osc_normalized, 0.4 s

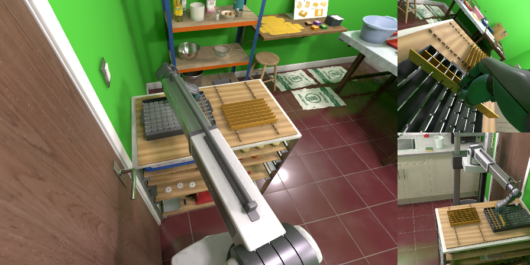R 815 58 985, -7 -6 -100, 8 -100 5, 0, tips 15 41 122, 23 54 121, 5 54 123, -8 29 64, -17 31 57. Base. Head -10 50. Camera 30 159 1673, 63 -11 -77, -17 -99 0

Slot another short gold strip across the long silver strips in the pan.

[-0.005, -0.012, -0.042, 0.036, -0.021, 0.040, 1.00, -0.010, -0.002, -0.003, 0.001, 0.008, -0.001, 0.000, 0.000, 0.000, 0.000, 0.000, 0.000, 0.000, 0.000, 0.000, 0.000, 0.000, 0.000, 0.000, 0.000]
